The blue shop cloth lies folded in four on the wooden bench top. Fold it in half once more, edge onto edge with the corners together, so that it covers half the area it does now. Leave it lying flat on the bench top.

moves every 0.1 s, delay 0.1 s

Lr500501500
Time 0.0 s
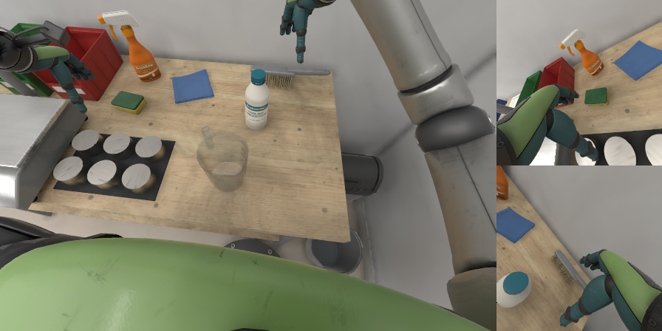C563 R528575376501600500477500597096t515488623i521606624m504606625r487607622l472604602e588569303 L398588348499600499524499403096t515512623i521394624m504394625r487393622l472396602e363575259

L506500507t500494501i500506501m500506500r500506500l500504502
L516500518t500489501i500511501m500512500r500512500l500509504
L522501524t500488501i500512501m500512500r500512500
L522502524t500488500i500512500m500512500r500512500l500504502
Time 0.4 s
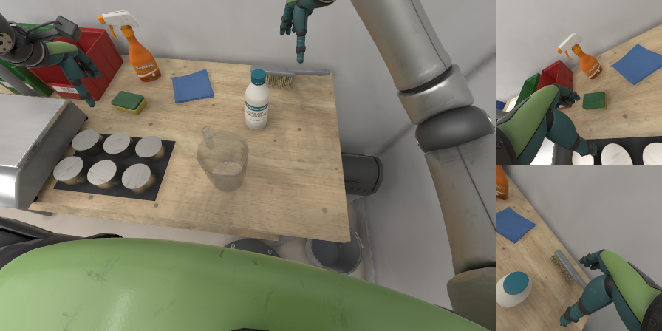C563 R528575376501600500477500597096t515488623i521606624m504606625r487607622l472604602e588569303 L402588353499600499523499403085t515503624i521404626m504403625r487403622l472402605e361569262

L520502523t500488500i500511500m500512500r500512500l501506503e500415520
L521502526500499499500t500488500i500510500m500512500r500512500l501511503e512409527
L528505531t500488500i500511500m500512500r500512500l500515502e526421538
L532507534t500493500i500503500m500501500r500505500l500509500
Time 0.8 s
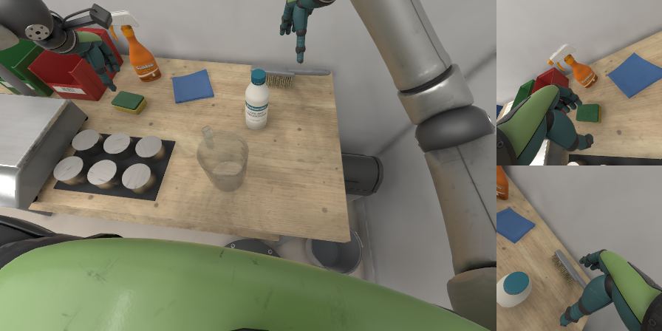C563 R528575376501600500477500597096t515488623i521606624m504606625r487607622l472604602e588569303 L410589362499600499524499403059t515490624i521416626m504416625r488416622l473410609e362534272

L534510536t500501500i500501500m500501500l500499500
L533512536501499499500t500499500i500503500m500503500r500502500l500502500
L532514535t500492499i500506499m500504499l500504500
L531517534t501477496i500513498m500506499
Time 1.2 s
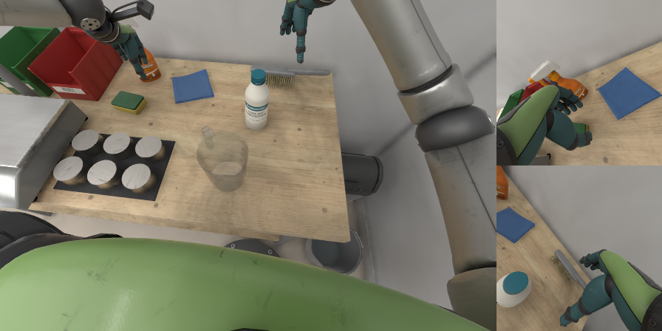C563 R528575376501600500477500597096t515488623i521606624m504606625r487607622l472604602e588569303 L425593379499600499525499403047t515484624i521423626m504422625r488423622l473419609e378514292

L531520533t500499500i500501500m500502500
L529524532
L526528529
L523533526501499500500i500498500
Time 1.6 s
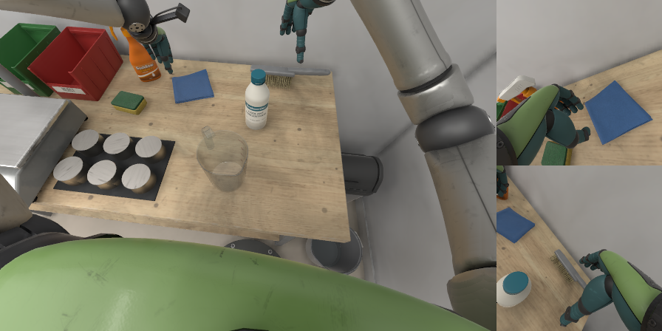C563 R528575376501600500477500597096t515488623i521606624m504606625r487607622l472604602e588569303 L438603394500600499525499403039t515479624i521426625m504425625r488424622l472422609e394513309

L520539523
L514537516
L508532509e523511515
L503521504e522500510
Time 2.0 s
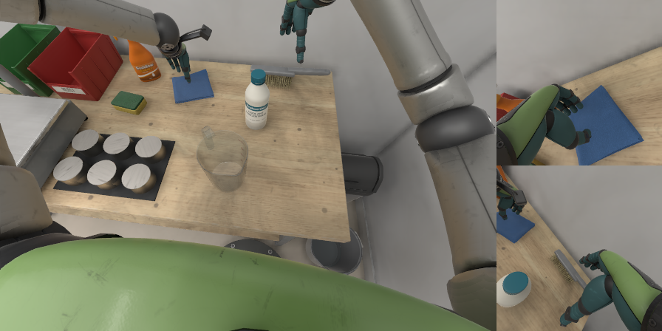C563 R528575376501600500477500597096t515488623i521606624m504606625r487607622l472604602e588569303 L446619402500600499526500403041t515481624i521425625m504425625r488424622l472422609e407522321

L501509502e512497504
L499502501e503499501
hold
hold
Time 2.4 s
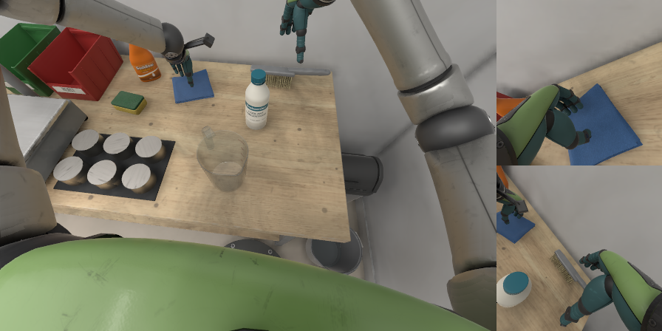C563 R528575376501600500477500597096t515488623i521606624m504606625r487607622l472604602e588569303 L446622403500600500526500403041t515481624i521425625m504425625r488424622l472422609e413522324

hold
L497488492e485496492
L493475483e473489484
L488468473
L487467466
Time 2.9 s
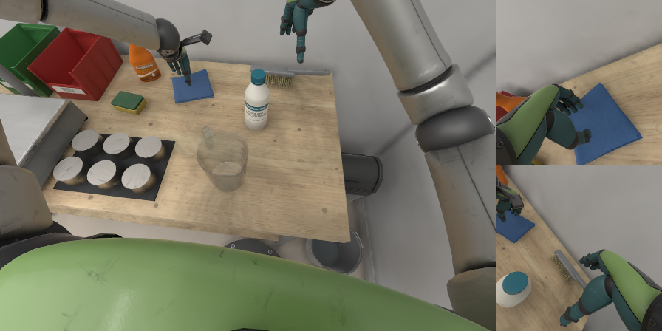C563 R528575376501600500477500597096t515488623i521606624m504606625r487607622l472604602e588569303 L445617399500600500526500403041t515481624i521425625m504425625r488424622l472422609e407520320

L485469461
L483470458
L483473458499499500500
L482474456
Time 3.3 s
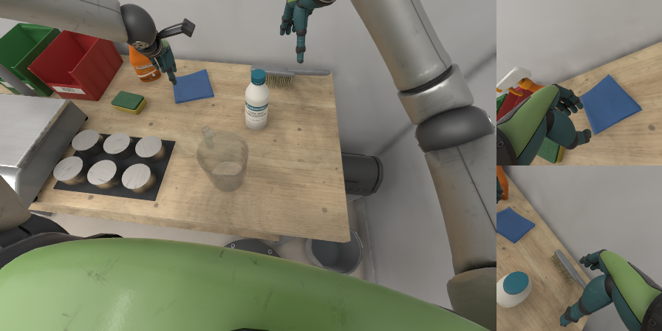C563 R528575376501600500477500597096t515488623i521606624m504606625r487607622l472604602e588569303 L439603384500600501526501403041t515481624i521425625m504425625r488424622l472422609e393511307

L481475455
L481476455
L482477456e467507453
L483478457e470512452
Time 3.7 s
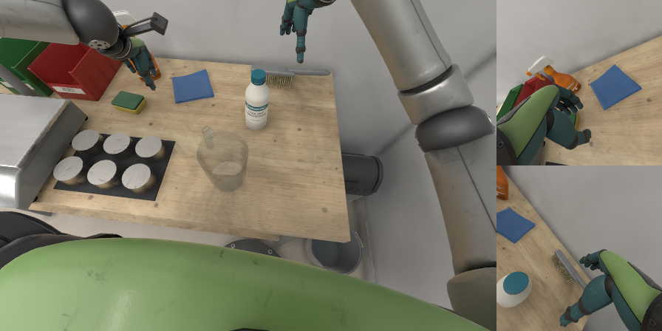C563 R528575376501600500477500597096t515488623i521606624m504606625r487607622l472604602e588569303 L431592365500600501527501404041t515481624i521425625m504425625r488424622l472422609e378510288

L485481461e473519457
L487485468e477524464
L488487471e483517467
L489488472e490506467
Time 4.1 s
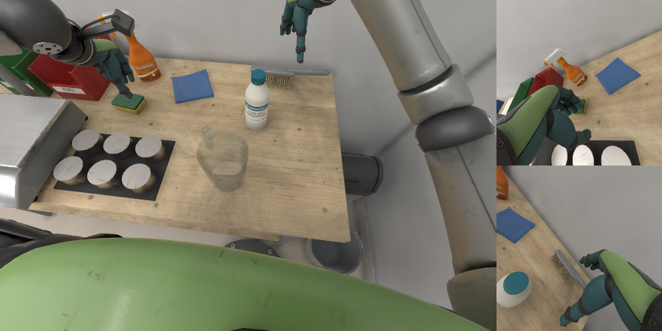C563 R528575376501600500477500597096t515488623i521606624m504606625r487607622l472604602e588569303 L425585350500600501527501404041t515481624i521425625m504425625r488424622l472422609e366518270

L490488475500499500500e495495468
L493492483
hold
hold
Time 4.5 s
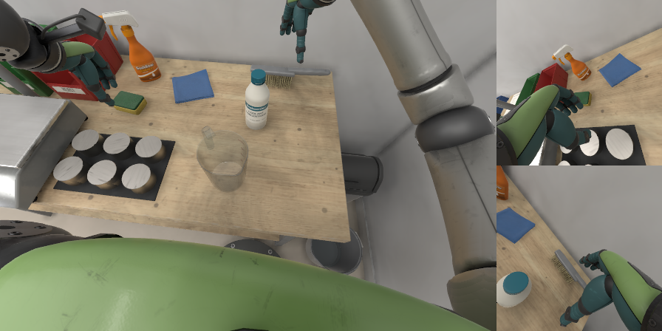C563 R528575376501600500477500597096t515488623i521606624m504606625r487607622l472604602e588569303 L421579339500600501527501404041t515481624i521425625m504425625r488424622l472422609e363518258

hold
hold
L499500501
L497501505500499499500e498506500
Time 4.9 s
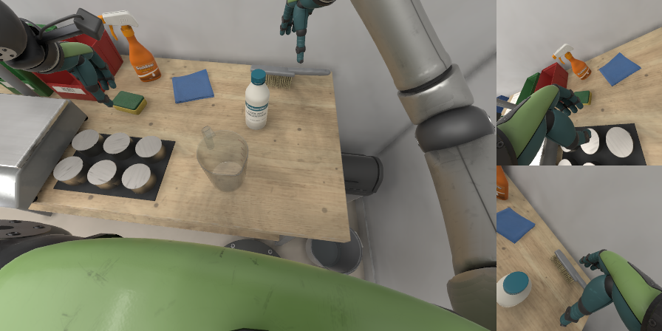C563 R528575376501600500477500597096t515488623i521606624m504606625r487607622l472604602e588569303 L421579338500600501527500404041t515481624i521425625m504425625r488424622l472422609e363518257

L494501510501498497500e496514501
L491502515502497496500e494521503
L488504521503496496500e493526506
L486508526503495495500e494533509
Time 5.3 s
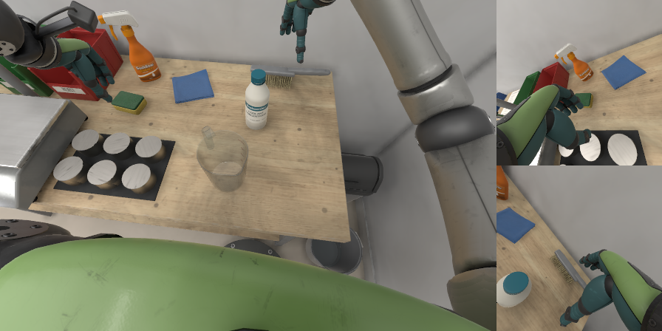C563 R528575376501600500477500597096t515488623i521606624m504606625r487607622l472604602e588569303 L418580343505600503531501405041t515481624i521425625m504425625r488424622l472422609e361523258

L486512529502495494500e495538513
L487517533501495494500e497543517
L490521536501495494500e501545522
L495526539500496495500e505546527
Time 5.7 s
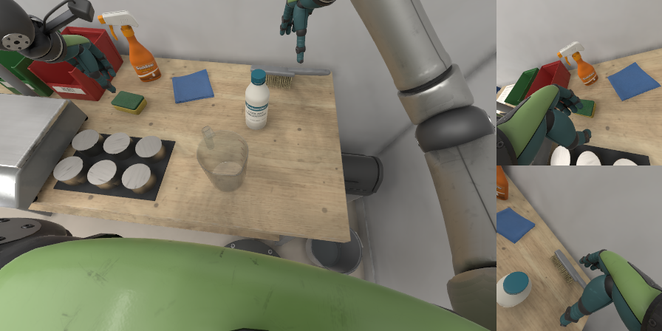C563 R528575376501600500477500597096t515488623i521606624m504606625r487607622l472604602e588569303 L412586356513599505538500407041t515481624i521425625m504425625r488424622l472422609e359539264

L502529540500498496500e511544533
L510531541499499498500e516542537
L517532540498500500500e521538540
L524529540498502501500e526532543
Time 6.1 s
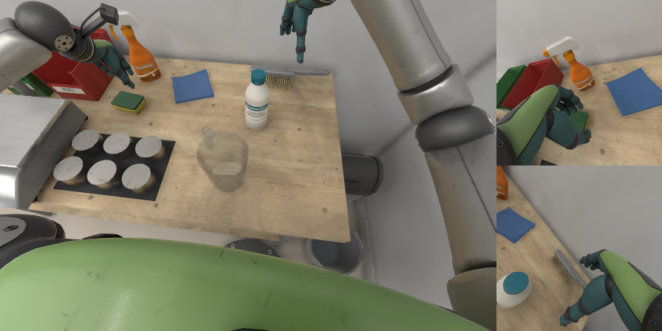C563 R528575376501600500477500597096t515488623i521606624m504606625r487607622l472604602e588569303 L415599374519598504540496408041t515481624i521425625m504425625r488424622l472422609e364558277

L530527539498503503500e530526543
L534522536499504505500e532519542
L537517533499505506500e534513540
L536512529500505507500e533508536
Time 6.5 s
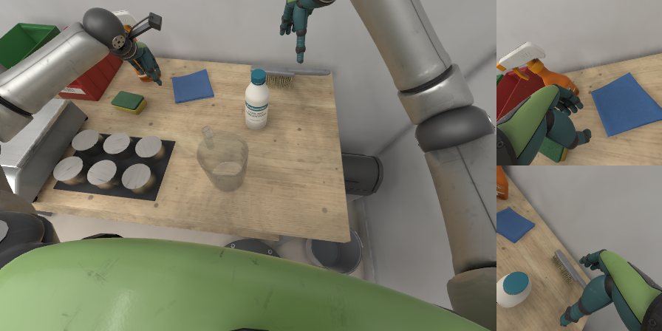C563 R528575376501600500477500597096t515488623i521606624m504606625r487607622l472604602e588569303 L428609390514599500535495407041t515481624i521425625m504425625r488424622l472422609e376570296

L533508525501505507500e530504530
L530504521501504506500e527501526
L524501516501503506500e523499520
L518500512501503505500e518498515
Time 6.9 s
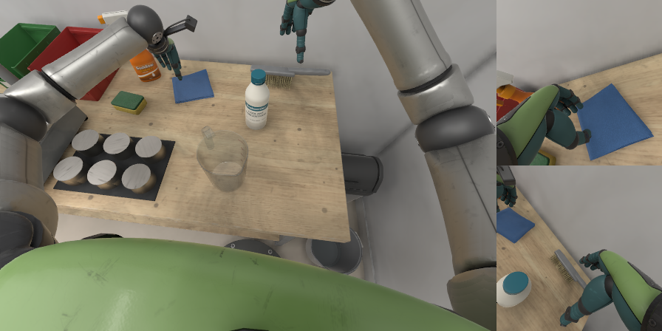C563 R528575376501600500477500597096t515488623i521606624m504606625r487607622l472604602e588569303 L441612400504600499529498404041t515481624i521425625m504425625r488424622l472422609e389572310

L512500508501502503500
hold
L501500501
hold
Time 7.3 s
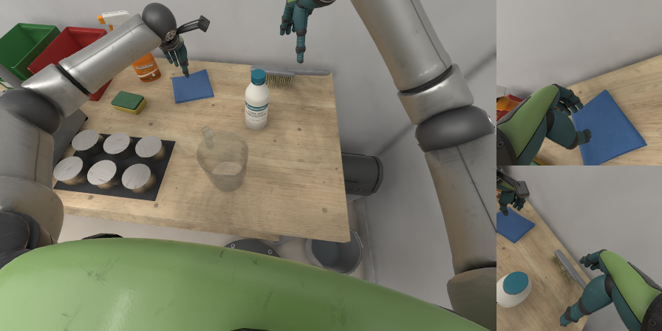C563 R528575376501600500477500597096t515488623i521606624m504606625r487607622l472604602e588569303 L445612403500600500527500404041t515481624i521425625m504425625r488424622l472422609e395572314

L500500500
hold
L500507499
L501520499
L502529499
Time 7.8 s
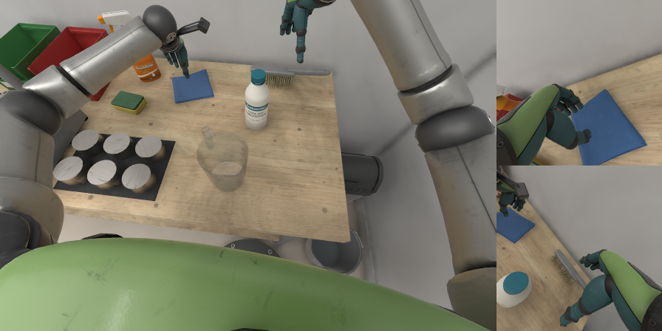C563 R528575376501600500477500597096t515488623i521606624m504606625r487607622l472604602e588569303 L445614403500600500527500404041t515481624i521425625m504425625r488424622l472422609e395572314

L502530499
L501526499
L500521500
L500514500
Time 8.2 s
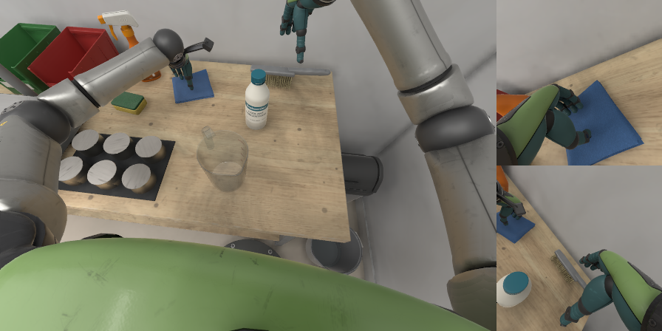C563 R528575376501600500477500597096t515488623i521606624m504606625r487607622l472604602e588569303 L446626402500600500527500404041t515481624i521425625m504425625r488424622l472422609e396577313

L500508500
L500505500
L500506500m500499500
hold
L500505499
Lm500498501
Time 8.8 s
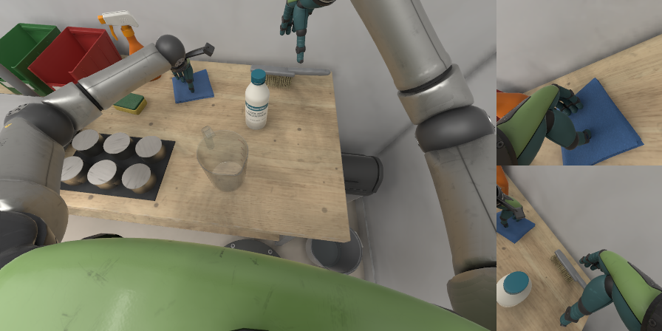C563 R528574376501600500477500597096t515488623i521606624m504606625r487607622l472604602e588569303 L446629403500600501527501404042t515482624i521425625m504425625r488424622l472422609e397579313

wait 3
Lt501495500i500505500m500504500r500506500l500506500
Lt500489500i500510500m500510500r500511500l500511500
Lt500488500i500511500m500511500r500512500l500512500
Lt501488500i500512500m500511500r500512500l500512500
Lt501488500i500510500m500510500r500505500l500505500
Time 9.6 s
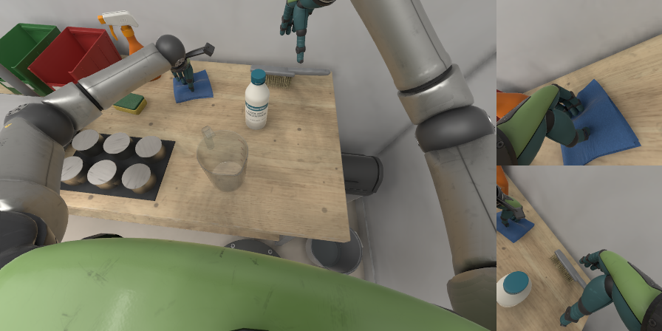C563 R528574376501600500477500597096t515488623i521606624m504606625r487607622l472604602e588569303 L446629403500600501527501404031t514477624i521431625m504432625r488432622l472430609e396579313

L499505500t501495500i500505500m500504500r500505500l500505500
Lt501495500i500503500m500503501
L499505499t501492498i500504499m500501500r500506500l500506500
Lt503479492i499511496m500505498r500506500l500506500
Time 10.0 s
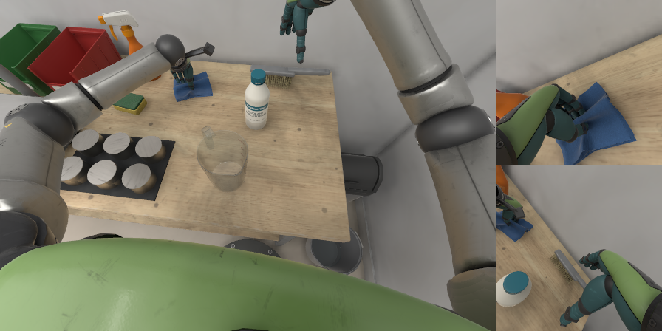C563 R528574376501600500477500597096t515488623i521606624m504606625r487607622l472604602e588569303 L446629403500600501527501404012t514468625i521442626m504442625r487442622l472440609e397579313

L499504499t504469486i499517493m500508496r500505500l500505500
Lt502478491i499513495m500506498
Lt502480491i500512495
Lt502482493i500512496
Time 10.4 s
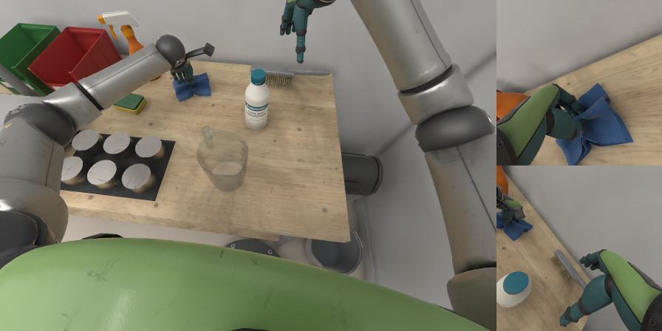C563 R528575376501600500477500597096t515488623i521606624m504606625r487607622l472604602e588569303 L446629403500600501527501404001t515460623i520444625m504444624r487448622l472446609e396579313

Lt501486495i500510497m501504499r500501500l501501500
Lt501489496i499508497m501503499r500502500
L500499499499500501500t500493498i499506498m500502500l500502500
L500492499t500495499i499505499
L500482499496500500500t500497499i500504499m500501500
L500472499492500498500t500498500
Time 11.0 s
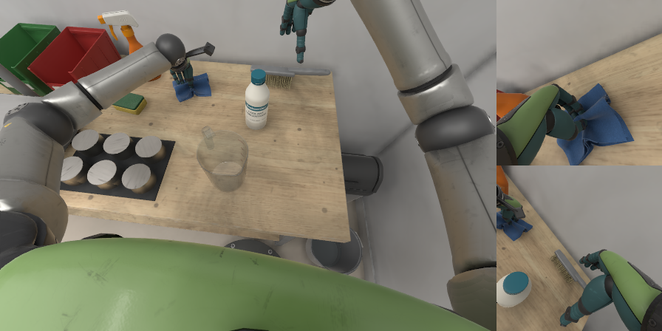C563 R528575376501600500477500597096t515488623i521606624m504606625r487607622l472604602e588569303 L446628402499600500527500404002t516461624i521444625m504444625r487449622l472448609e397578313

L501470496489500497500i500503499r500501499
L503472491486500496500t500498500
L505479482484501495500i500502500r500501500
L508486474484501495500l500501500
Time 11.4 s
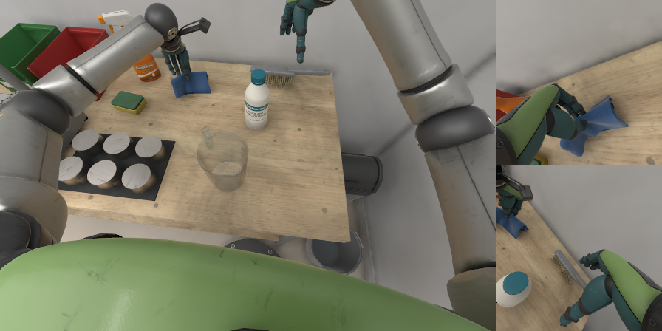C563 R528575376501600500477500597096t515488623i521606624m504606625r487607622l472604602e588569303 L447616400503599485527484405003t515463625i521445625m504445625r487451621l472448609e398573316

L508494470484500496500t500498499
L508500471485500496500m500501500r500501500
L507503478488500497500
hold
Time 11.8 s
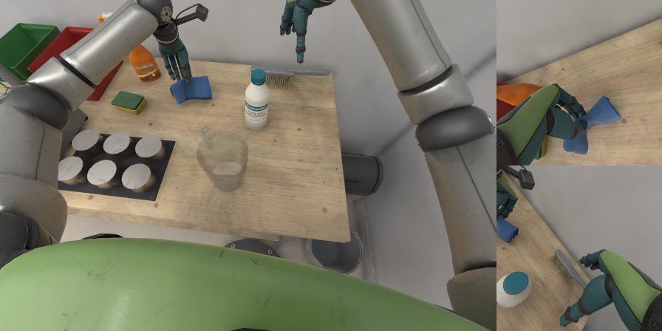C563 R528575376501600500477500597096t515488623i521606624m504606625r487607622l472604602e588569303 L450612387510592462524461411003t515463624i521445626m504445625r487451622l472449609e398572317

L501501498t500498500
L500500500
hold
L499500501499500500500
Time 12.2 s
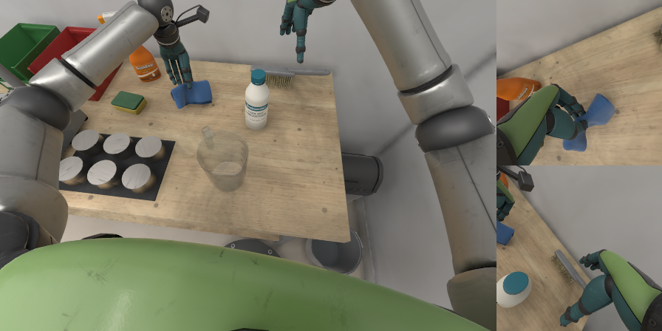C563 R528575376501600500477500597096t515488623i521606624m504606625r487607622l472604602e588569303 L451613384511590458524456413003t515464625i521446626m504445625r487452622l472449609e399572317

L497503509496500498500m500501500
L496506517492500497500l500501500e516495511
L495509522493500497500e519494513
L494511523496500498500
